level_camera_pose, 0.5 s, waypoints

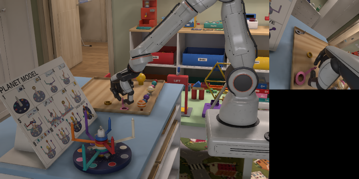R -65 572 1453, 7 99 13, -65 -6 76, 11, tips 25 44 155, 25 90 156, 9 62 105, -14 57 94, -31 56 84. Base. Camera 590, -1 33 94, 100 2 0
R484643613507599513435494576011t500500500i500500500m500500500r500500500l500500500 B500500500

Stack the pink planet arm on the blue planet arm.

R484643613507599513435494576000t500506500i501491501
